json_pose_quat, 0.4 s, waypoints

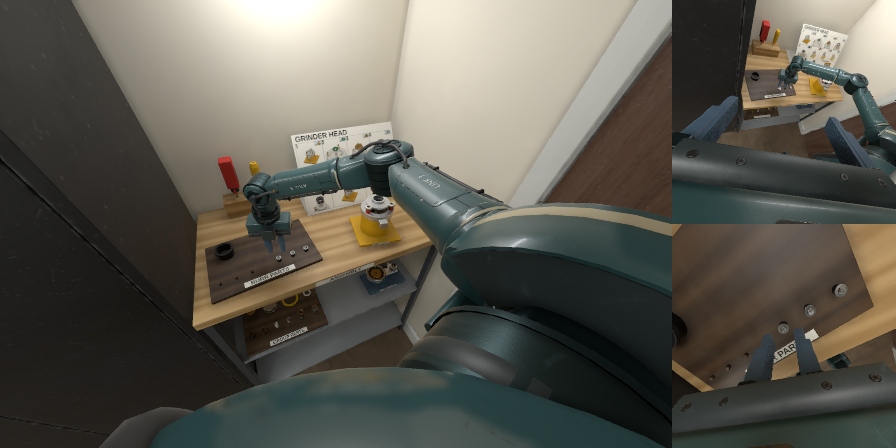R 557 -192 70, 1 -1 -100, -55 -84 1, 26. L 295 182 587, 54 -59 -60, -60 -77 21, 110. Base. Head -38 42. Camera 95 -52 570, 58 -46 -67, -62 -78 0
{"right": {"position": [0.557, -0.192, 0.070], "rotation": [0.004, 0.958, -0.287, 0.006], "gripper": 0.026}, "left": {"position": [0.295, 0.182, 0.587], "rotation": [0.231, 0.860, -0.249, 0.382], "gripper": 0.110}, "base": [0.000, 0.000, 0.000], "head": [-0.669, 0.732]}

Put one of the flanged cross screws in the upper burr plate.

{"right": {"position": [0.558, -0.191, 0.035], "rotation": [0.002, 0.958, -0.288, 0.001]}, "base": [0.000, 0.000, 0.001]}
